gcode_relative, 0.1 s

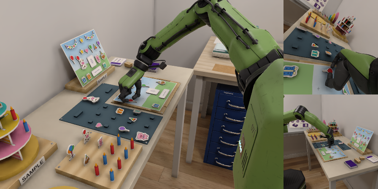R 477 -441 6, 6 2 -100, 61 79 5, 9, tips 18 29 107, 18 63 108, 6 45 64, -10 42 57. Base. Camera 230 346 522, 21 -84 -51, -97 -24 -1

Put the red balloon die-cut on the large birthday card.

G91 G1 X1.8 Y1.7 Z1.6 A0.2 B-0.5 C0.0 S12.4
M100 (middle) 0.0 -0.6 2.5
M100 (ring) 0.0 0.3 1.2
